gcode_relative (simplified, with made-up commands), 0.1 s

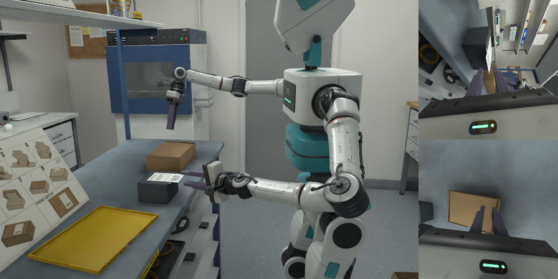R 628 -354 1031, 19 22 -96, -22 -94 -26, 22. L 515 125 959, 72 -68 -16, 18 -4 98, 30. Base. Camera 411 1243 1400, 2 -96 -26, -100 -1 -3

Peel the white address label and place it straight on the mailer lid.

T2 G91 G1 X6.5 Y-1.2 Z-0.3
